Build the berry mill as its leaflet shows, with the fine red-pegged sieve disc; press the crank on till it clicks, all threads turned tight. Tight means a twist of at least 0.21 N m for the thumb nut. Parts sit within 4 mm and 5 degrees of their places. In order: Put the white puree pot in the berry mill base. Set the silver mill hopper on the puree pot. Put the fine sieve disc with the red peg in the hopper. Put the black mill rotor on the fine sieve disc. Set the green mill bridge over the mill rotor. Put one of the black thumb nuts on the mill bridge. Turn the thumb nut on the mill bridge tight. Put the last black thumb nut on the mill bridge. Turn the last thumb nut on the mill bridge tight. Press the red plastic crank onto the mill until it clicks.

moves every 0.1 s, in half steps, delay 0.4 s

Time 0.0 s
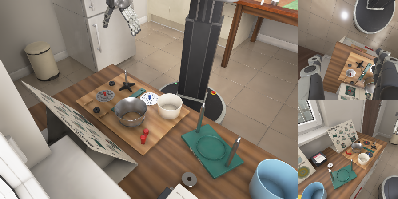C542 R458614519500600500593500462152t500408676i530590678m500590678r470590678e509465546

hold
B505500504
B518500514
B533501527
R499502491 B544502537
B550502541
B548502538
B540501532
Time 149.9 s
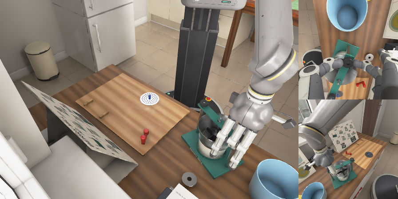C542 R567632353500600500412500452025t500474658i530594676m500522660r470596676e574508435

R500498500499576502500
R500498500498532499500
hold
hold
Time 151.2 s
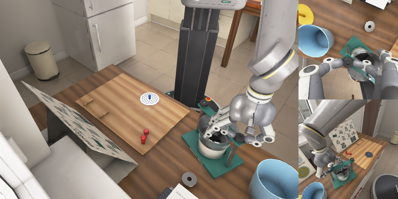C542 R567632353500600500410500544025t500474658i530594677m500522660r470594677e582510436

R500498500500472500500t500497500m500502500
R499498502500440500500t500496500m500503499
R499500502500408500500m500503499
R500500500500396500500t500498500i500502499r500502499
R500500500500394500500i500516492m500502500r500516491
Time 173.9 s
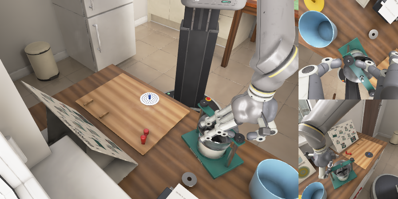C542 R567628354500600500401500514034t500471658i530621660m500527660r470617663e572504437

R407516549r500504496e444478510
R410522548502502501500r500503497
R410528548502504501500r500503497
R412532547
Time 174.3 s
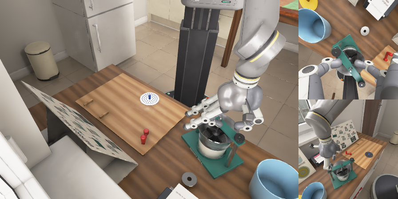C542 R549625363500600499401500516033t500471658i530625657m500527660r470620661e564496440

R412534547500502500500r500503497
R412536547500502500500r500506494
R415540545500504500500
R417546544
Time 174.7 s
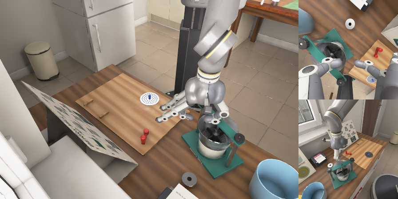C542 R532630372500600500402500518033t500471658i530625657m500527660r470619662e552494442

R418548542
R426552539500502500500
R436556535
R453554526499502502500
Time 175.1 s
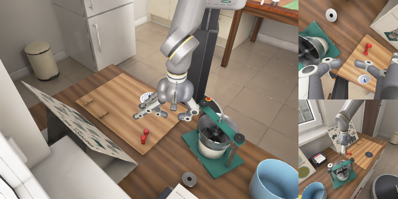C542 R513639382500600500402500519033t500471658i530625657m500527660r470619662e540498442

R467550517499502502500
R481538510
R491526505
R497512501
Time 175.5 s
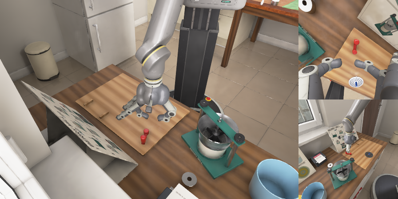C542 R496653391501600500402500521033t500471658i530625657m500527660r470619662e529506442

R500504500
hold
hold
R500512500
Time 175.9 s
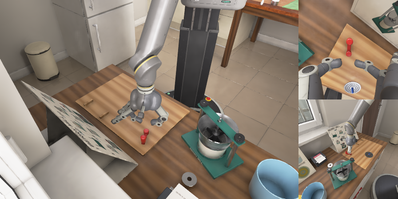C542 R493659393500600500402500521033t500471658i530625657m500527660r470619662e527511442

R498526499
R498540499
R498546499
R500542500
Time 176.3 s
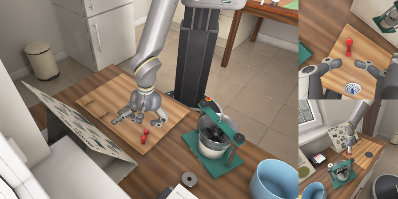C542 R493661393500600500402500521033t500471658i530625657m500527660r470619662e527512441

R500532500
R500522500
R500514500
hold
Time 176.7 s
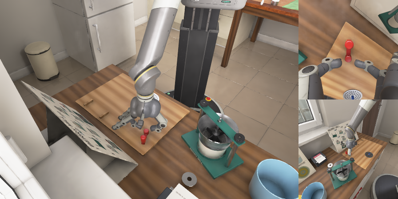C542 R493670392500600500402500521033t500471658i530625657m500527660r470619662e525520440

R502500501
hold
R500500500
Rt500504500m500496500
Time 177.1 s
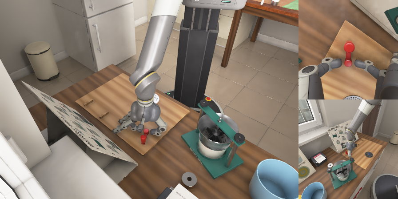C542 R493673392500600500402500521033t500471658i530625657m500527660r470619662e525523439

Rt500505500m500495500
Rm500495500
Rt500503500m500495500
Rt500503500m500495500
Rm500495500
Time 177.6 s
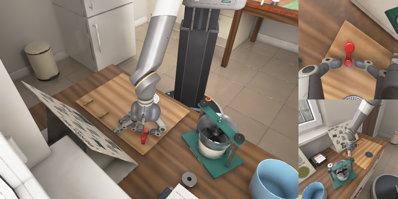C542 R493673392500600500402500521028t500473658i530625657m500524660r470619662e525523439

Rt500503500m500495500
Rt500501499i500499501m500496498r500505495
Rt500505496i500496503m500490494r500502498
Rt500509494i500492506m500484490r500498501
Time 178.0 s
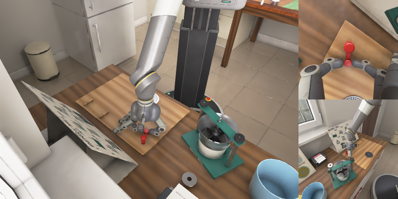C542 R493673392500600500402500521019t500476658i530625657m500519661r470619662e525523439

Rt500510494i500492506m500483490r500495504
R500494500t500511495i500492506m500483491r500495504
R502490501500498500500i500492506r500495503
R500482500500492500500i500492505r500496503
R500474500500482500500i500492505
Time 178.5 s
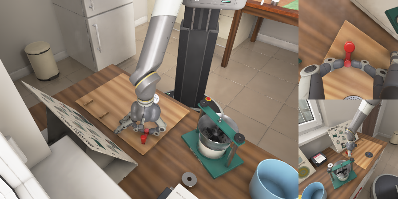C542 R493673392500600500402500521016t500478656i530618662m500517659r470615665e525522439

R503464499500468500500i500492505r500495503
R505456498500456500500i500492505r500498501e484462517
R507450499501446498500i500492505e483458521
R510446497501440498500i500492504r500498501e487454523
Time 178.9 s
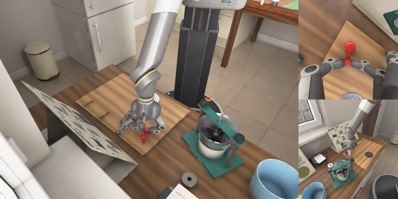C542 R493669392499600500401499514016t500478657i530608669m500517659r470610669e525519440

R517444494500438500500r500496502
R520446493500438500500
R525448493501436498500i500497501r500496502
R526450493503438499500r500496502
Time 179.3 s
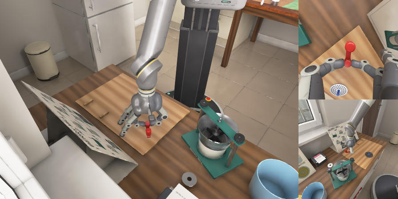C542 R495658392500600499403500474016t500478657i530599674m500517659r470607671e522509444

R529450492502438501500
R532452489500438500500r500496502
R535454488500438500500
R537458489503438499500
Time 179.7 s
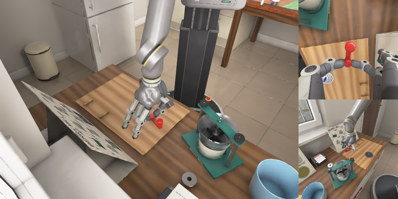C542 R500646390500600500427500431016t500478657i530595676m500517659r470602673e522500448

R539460488503438499500r500497501
R541460489500438500500
R541462489500438500500
R543464485501438498500
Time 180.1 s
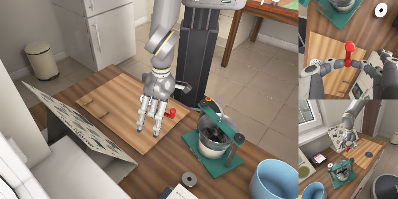C542 R508636388500600500469500405016t500478657i530594676m500517659r470598675e523493452

R546468486501436498500
R547470485500436500500
R549472485500438500500
R551474486500438500500
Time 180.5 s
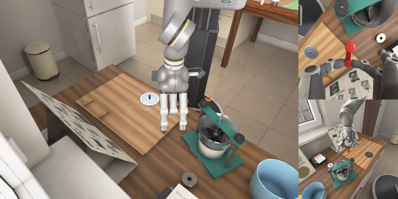C542 R517627385500600500517500401016t500478657i530594676m500517659r470595676e524488454

R551476486502438501500
R552478484500438500500
R554482483500438500500
R552486484500438500500
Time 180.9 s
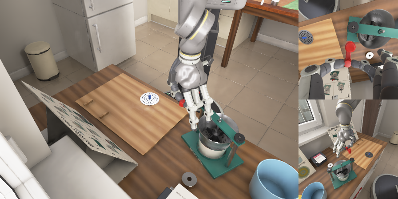C542 R529620381500600500567500426016t500478657i530594676m500517659r470595676e526485455

R554490483500438500500
R554496483501438498500e503516488
R556504484501438498500e502522484
R552512484500440500500e507522481
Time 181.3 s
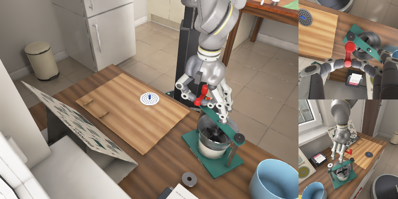C542 R540617378500600500592500460016t500478657i530594676m500517659r470596676e528485454

R543520485500444500500
R532528491500450500500
R519530495498460499500
R510526497498468499500
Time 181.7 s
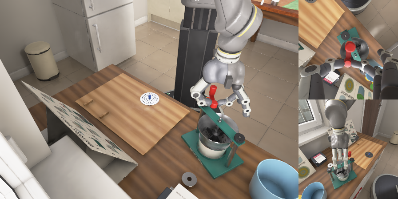C542 R552617375500600500600500508016t500478657i530594676m500517659r470596676e530489451

R504520500500478500500
R503512499500486500500
hold
hold
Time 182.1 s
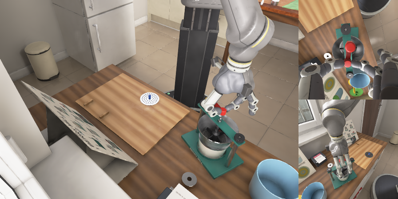C542 R557624373500600500591500542016t500478657i530594676m500517659r470596676e530495447

R497500501
hold
hold
hold
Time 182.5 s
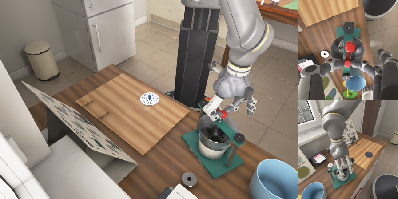C542 R557625373500600500589500546016t500478657i530594676m500517659r470596676e530496447

hold
R500502500
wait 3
R499502502500496500500
R499506502500492500500
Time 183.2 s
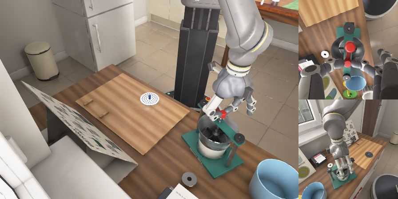C542 R557626373500600500589500545016t500478657i530594676m500517659r470596676e530496447

R497508501500492500500
R497508501
R500508500500498500500
R502510501
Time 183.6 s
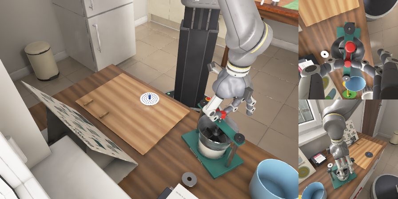C542 R557627373500600500587500549016t500478657i530594676m500517659r470596676e530497446

R500510500
R500510500
R500508500
R500508500
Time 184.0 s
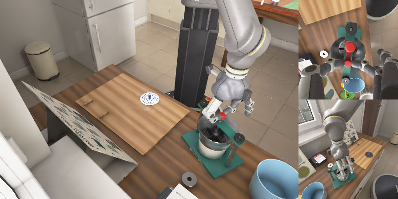C542 R557628373500600500587500550016t500478657i530594676m500517659r470596676e530498446

R500506500
hold
hold
R500504500t500517491i500503499m500474484r500501499
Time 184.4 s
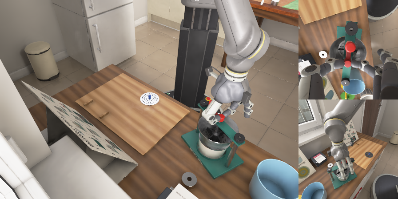C542 R557630373500600500587500550016t500478657i530594676m500517659r470596676e530499445

R500508500t500522487i500502499m500466477
R499510502i500501500m500466476r500500499
R499514502t500523487i500499500m500465476r500499501
R500518500
R499520502
R499524502
R499526502
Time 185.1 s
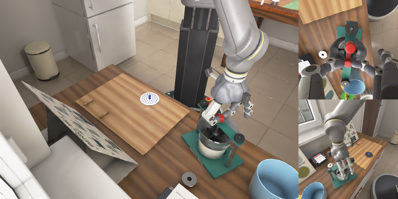C542 R557631373500600500587500550015t500479656i530595676m500517658r470596676e530500445

R502526501
R500528500
hold
hold
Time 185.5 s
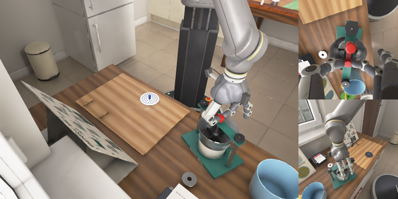C542 R557631373500600499587500550016t500479656i530595676m500518658r470595676e529500445

R500520500
R502514501
R502508501
R500502500
R500502500
Rt500523486m500464474
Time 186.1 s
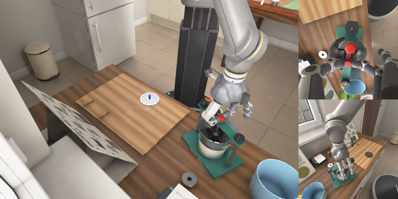C542 R557631373500600500587500550016t500479656i530595676m500517658r470595676e530500445

hold
hold
R500502500t500512494m500480489
R500500500t500500501m500499500
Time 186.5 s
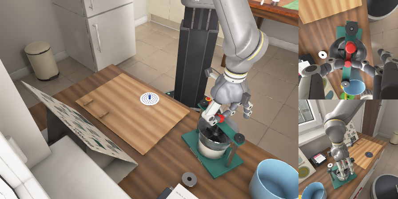C542 R557631373501600500587499550015t500479657i530595676m500517659r470595676e530500445

Rt500498500m500501500
R502498501t500497500m500502500
R502488501t500496499m500503499
R500476500t500492501i500508496m500508500r500508496
R500460500t500489500i500516491m500512500r500517491
R500448500t500492501i500522487m500510501r500520488
R498432499i500519488r500519487
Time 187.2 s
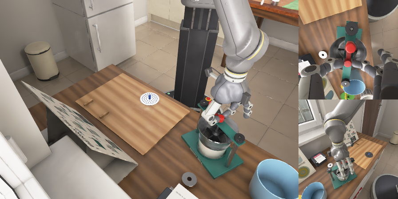C542 R557630373500600500587500550020t500476658i530595676m500519660r470595676e530499445

R500422500i500514490
R502428501i500508494r500509492e497466523
R499444502i500505496r500506495
R498460499
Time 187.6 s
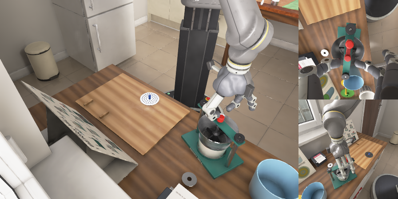C542 R557620373500600500587500550040t500467658i530613666m500530660r470612667e530492449

R500472500i500501499
R500486500
hold
hold
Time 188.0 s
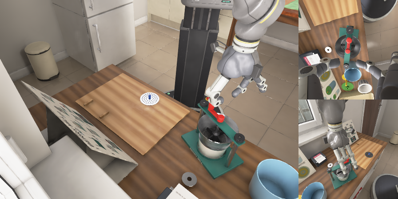C542 R557606373500600500587500550042t500466658i530624658m500531660r470624658e530485454

hold
hold
hold
hold
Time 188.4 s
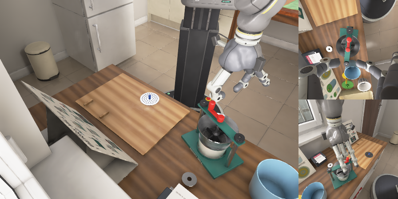C542 R557603373500600500587500550042t500466658i530625657m500531660r470625657e530484454

hold
hold
hold
hold
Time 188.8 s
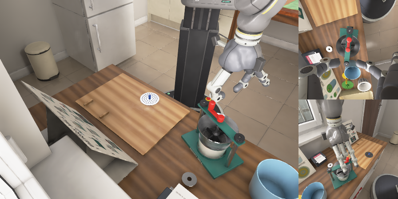C542 R557603373500600500587500550042t500466658i530625657m500531660r470625657e530484454

hold
hold
hold
hold
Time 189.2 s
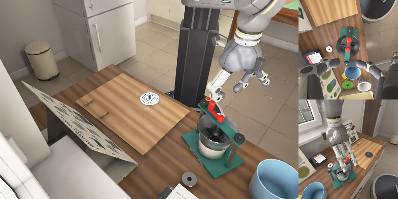C542 R557603373500600500587500550042t500466658i530625657m500531660r470625657e530484454

done
